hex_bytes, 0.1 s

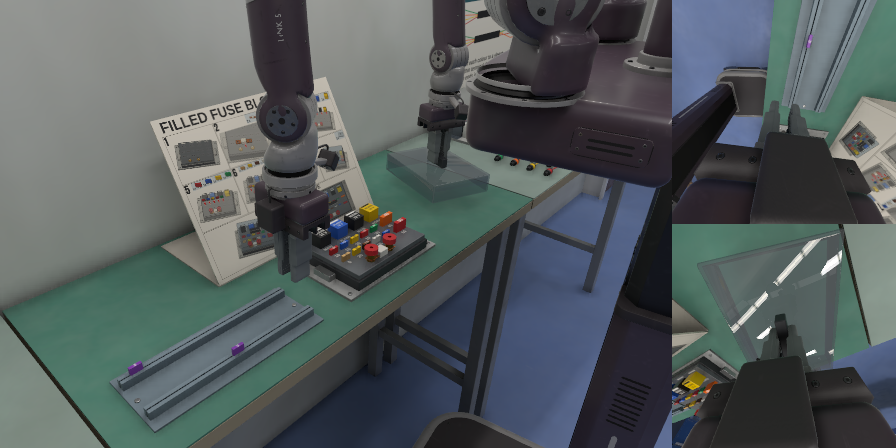R 236 462 1137, -1 100 0, 90 0 43, 13. L -56 417 615, 0 100 0, -73 0 69, 16. Base. Camera 554, 0 49 87, 100 -1 0

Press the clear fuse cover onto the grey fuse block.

76B73579A7FC8048F8FFF800800800800800800D4E800800800
